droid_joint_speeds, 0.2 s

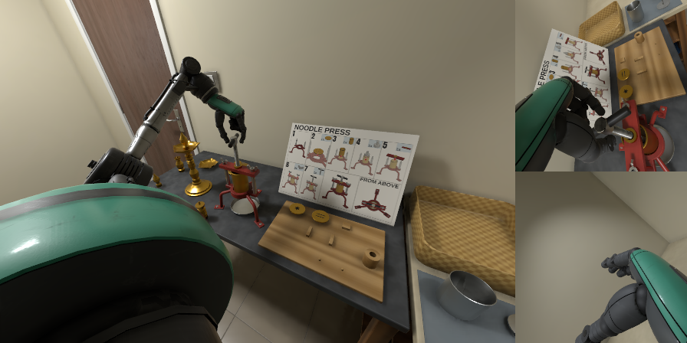R joints 6 13 62 128 87 -63 44, 385 -448 376, 71 70 11, 67 -71 21, 96, tips 15 -12 123, 21 106 124, 4 106 125, -13 107 122, -28 104 102. L joints 8 79 35 76 105 -106 -57, 372 558 298, 0 -1 -100, -65 76 -1, 19, tips 15 -24 124, 16 -70 125, 7 -44 65, -10 -42 57, -22 -40 52. Torso joints 264. Base. Head 52 29. Camera 103 71 519, 49 69 -54, 78 -62 -8

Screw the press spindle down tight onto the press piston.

[0.00, 0.00, 0.00, 0.00, 0.00, 0.00, 0.00, 0.00, 0.000, 0.000, 0.000, 0.000, 0.000, 0.000, 0.000, 0.000, 0.000, 0.000, 0.000, 0.000, 0.000, 0.000, 0.000, 0.01, 0.08, -0.13, -0.01, 0.09, 0.10, 0.01, 0.56, 0.000, 0.060, 0.000, -0.005, -0.056, 0.000, 0.000, 0.000, 0.016, 0.000, 0.018, 0.011, -0.005, -0.003, 0.006, 0.000, 0.000, 0.000, 0.00, 0.00, 0.00]
